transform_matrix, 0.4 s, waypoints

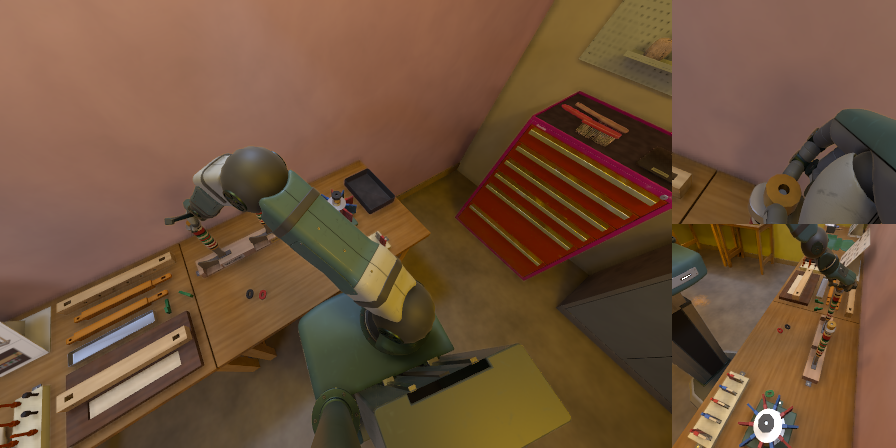R 576 474 295, -7 45 -89, 99 15 0, 12, tips 17 28 107, 18 65 108, 7 44 64. Base. Camera 5 150 978, 51 -18 -84, -33 -94 0
matrix: -0.136 0.988 -0.070 0.576 0.881 0.153 0.447 0.474 0.453 -0.001 -0.892 0.295; gripper: 0.012; thumb: 0.017 0.028 0.107; index: 0.018 0.065 0.108; middle: 0.007 0.044 0.064
base: 0.000 0.000 0.000

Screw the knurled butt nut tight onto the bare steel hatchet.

matrix: -0.350 0.933 -0.089 0.577 0.898 0.361 0.250 0.473 0.266 0.008 -0.964 0.293; gripper: 0.021; thumb: 0.016 0.021 0.107; index: 0.016 0.072 0.108; middle: 0.007 0.044 0.067
